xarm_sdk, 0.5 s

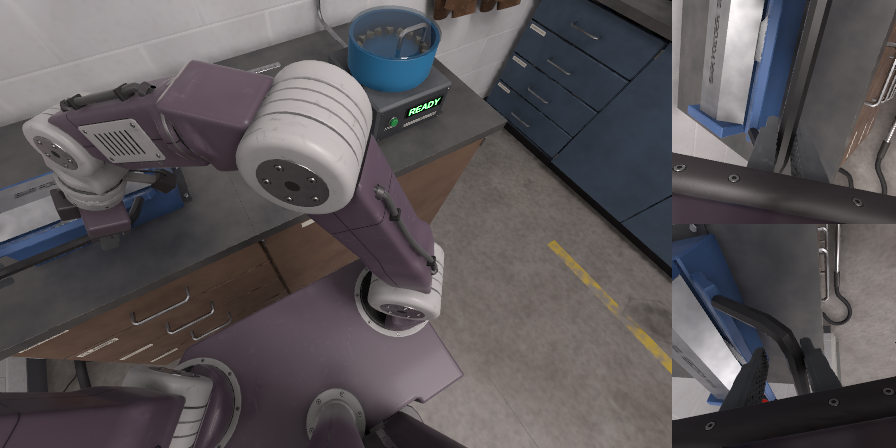R 381 220 179, 25 46 -86, -96 0 -28, 39. L 379 390 175, 60 0 -80, -80 0 -60, 16. Camera -2 -24 624, 41 -23 -88, -48 -88 0
right.set_servo_cartesian([381.2, 219.5, 178.9, -162.1, 25.9, -81.9])
right.set_gripper_position(299)
left.set_servo_cartesian([379.5, 390.2, 174.9, -142.8, -0.2, -90.1])
left.set_gripper_position(121)

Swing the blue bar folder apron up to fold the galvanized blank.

right.set_servo_cartesian([380.2, 218.0, 174.2, -161.9, 25.2, -81.9])
right.set_gripper_position(290)
left.set_servo_cartesian([376.3, 388.5, 177.0, -142.7, 0.1, -90.1])
left.set_gripper_position(1)
